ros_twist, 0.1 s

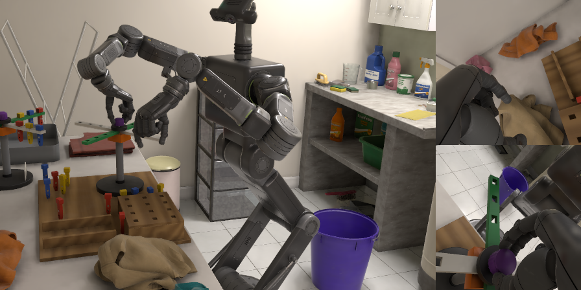R 422 -126 1068, 0 0 -100, -99 -17 0, 28, tips 15 25 125, 24 68 125, 6 68 125, -10 40 65, -21 39 59. L 498 312 1123, -1 0 -100, -100 0 1, 29, tips 15 -16 124, 16 -77 126, 7 -44 74, -10 -40 66, -21 -39 60. Base. Camera 1043 1523 1542, -51 -81 -30, -85 52 4

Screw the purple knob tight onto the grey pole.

right_twist: {linear: {x: 0.000, y: 0.000, z: 0.000}, angular: {x: -0.01, y: 0.04, z: -1.99}}
right_gripper: {position: 0.012}
right_thumb: {thumb_x: 0.001, thumb_y: 0.021, thumb_z: -0.012}
right_index: {index_x: 0.001, index_y: -0.016, index_z: -0.007}
right_middle: {middle_x: 0.000, middle_y: -0.013, middle_z: -0.004}
right_ring: {ring_x: 0.000, ring_y: 0.000, ring_z: 0.000}
right_little: {little_x: 0.000, little_y: 0.000, little_z: 0.000}
left_twist: {linear: {x: 0.000, y: 0.000, z: 0.000}, angular: {x: 0.00, y: 0.00, z: 0.00}}
left_gripper: {position: 0.029}
left_thumb: {thumb_x: 0.000, thumb_y: 0.000, thumb_z: 0.000}
left_index: {index_x: 0.000, index_y: 0.000, index_z: 0.000}
left_middle: {middle_x: 0.000, middle_y: 0.000, middle_z: 0.000}
left_ring: {ring_x: 0.000, ring_y: 0.000, ring_z: 0.000}
left_little: {little_x: 0.000, little_y: 0.000, little_z: 0.000}
cmd_vel: {linear: {x: 0.000, y: 0.000}, angular: {z: 0.00}}
